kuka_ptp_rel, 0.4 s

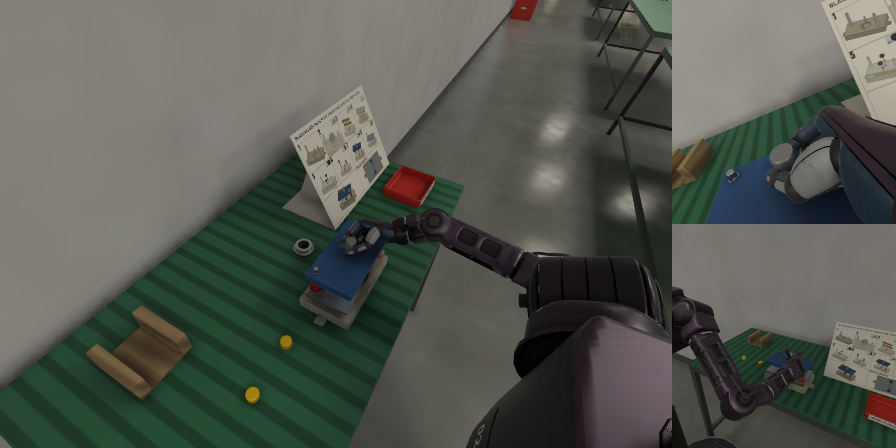R joints -30 44 29 103 106 -38 11, 400 -359 938, 43 79 -44, 88 -47 0, 0, tips 13 29 103, 14 45 103, 5 39 56, -8 34 51, -18 33 46. Torso joints 714. Base. Camera 231 114 1493, 28 -67 -69, -90 -43 5

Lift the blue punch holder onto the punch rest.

PTP_REL {A1 -0.01, A2 0.31, A3 -0.47, A4 0.65, A5 -0.63, A6 0.71, A7 1.02}
GRIP(0.0)
SET_thumb({thumb_x 0.5, thumb_y 1.2, thumb_z -2.1})
SET_index({index_x 0.5, index_y -1.3, index_z -0.9})
SET_middle({middle_x 0.0, middle_y 0.7, middle_z -1.6})
SET_ring({ring_x 0.1, ring_y -0.2, ring_z -2.3})
SET_little({little_x -0.4, little_y 1.1, little_z -2.2})
